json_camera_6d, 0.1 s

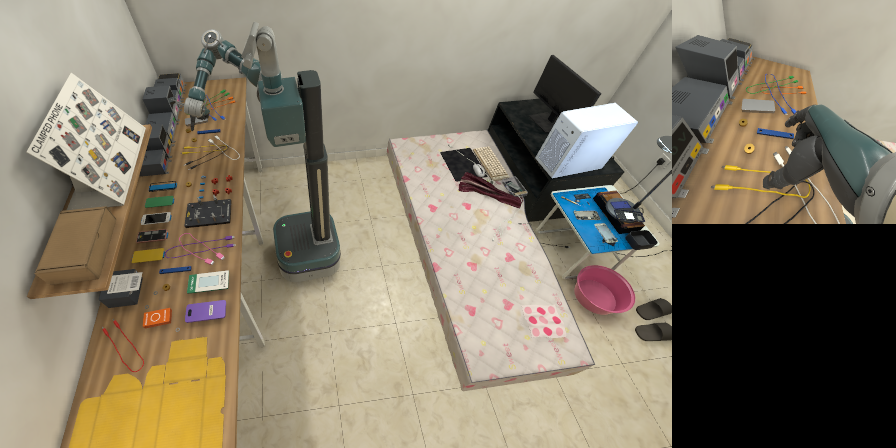R -702 -515 1821, -36 48 80, 13 -82 55, 61, tips 15 -5 125, 16 98 125, 6 44 75, -10 40 66, -21 39 60. Base. Camera 1305, -1 -60 -80
{"arm": {"position": [-0.702, -0.515, 1.821], "rotation": [-0.924, -0.300, -0.238, 0.126, -0.825, 0.551], "gripper": 0.061, "thumb": [0.015, -0.005, 0.125], "index": [0.016, 0.098, 0.125], "middle": [0.006, 0.044, 0.075], "ring": [-0.010, 0.040, 0.066], "little": [-0.021, 0.039, 0.060]}, "base": [0.000, 0.000, 0.000]}

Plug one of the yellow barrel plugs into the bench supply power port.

{"arm": {"position": [-0.727, -0.484, 1.852], "rotation": [-0.948, -0.206, -0.242, 0.033, -0.822, 0.569], "gripper": 0.046, "thumb": [0.015, 0.006, 0.121], "index": [0.016, 0.086, 0.119], "middle": [0.006, 0.044, 0.075], "ring": [-0.010, 0.040, 0.066], "little": [-0.021, 0.039, 0.060]}, "base": [0.000, 0.000, 0.000]}
